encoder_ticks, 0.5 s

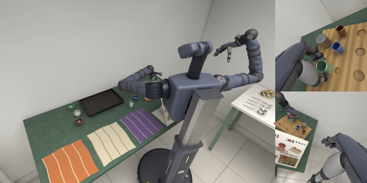R joints 107 87 -35 116 -58 115 -146, 260 -362 1322, -6 13 -99, 97 25 -3, 96, tips 15 -12 123, 21 106 124, 4 106 125, -13 107 122, -28 104 102. L joints 62 27 -69 94 53 -63 21, 576 20 923, 0 0 -100, -75 66 0, 27, tips 15 -25 124, 24 -68 126, 6 -66 125, -10 -42 56, -22 -42 51. Torso joints 722. Base. Camera -630 534 1760, 77 -23 -59, -24 -97 7
3270,3040,1645,3372,1388,3362,389,96,15,-12,123,21,106,124,4,106,125,-13,107,122,-28,104,102,2751,2359,1258,3116,2649,1333,2285,27,15,-25,124,24,-68,126,6,-66,125,-10,-42,56,-22,-42,51,722,0,0,2048

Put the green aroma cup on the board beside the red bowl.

3270,3041,1645,3372,1388,3361,388,96,15,-12,123,21,106,124,4,106,125,-13,107,122,-28,104,102,2707,2346,1241,3080,2611,1386,2270,12,15,-32,122,24,-62,124,6,-62,123,-10,-43,55,-21,-41,52,722,0,0,2048
